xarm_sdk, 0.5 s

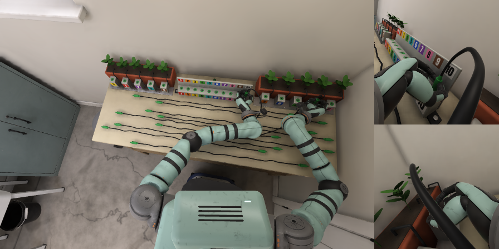R 631 -405 79, 93 -14 -35, -13 -99 7, 3, tips 16 27 90, 17 48 92, 6 37 53. L 636 -88 62, 91 -28 -32, -32 -94 -9, 2, tips 18 -28 90, 16 -48 91, 5 -38 52. Base. Camera 195 42 940, 25 15 -96, 17 -98 -10
right.set_servo_cartesian([631.2, -404.9, 79.5, 168.4, -69.0, 3.6])
right.set_gripper_position(27)
right.move_thumb(15.7, 27.4, 90.1)
right.move_index(16.9, 47.8, 91.6)
right.move_middle(5.5, 37.4, 52.7)
left.set_servo_cartesian([635.6, -88.4, 62.5, -164.6, -70.9, -33.3])
left.set_gripper_position(26)
left.move_thumb(18.0, -27.9, 89.7)
left.move_index(15.7, -48.0, 90.9)
left.move_middle(5.1, -37.9, 52.5)
base.move(0.0, 0.0, 0.0)

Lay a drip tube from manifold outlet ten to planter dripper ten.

right.set_servo_cartesian([634.5, -406.8, 74.8, 169.5, -68.6, 14.9])
right.set_gripper_position(0)
right.move_thumb(15.8, 41.2, 84.0)
right.move_index(17.8, 34.7, 83.5)
right.move_middle(5.5, 36.9, 53.0)
left.set_servo_cartesian([636.2, -88.8, 58.7, -164.7, -70.8, -33.0])
left.set_gripper_position(0)
left.move_thumb(16.9, -39.6, 84.1)
left.move_index(17.8, -36.8, 84.1)
left.move_middle(5.1, -37.4, 53.1)
base.move(0.1, 0.0, 0.0)
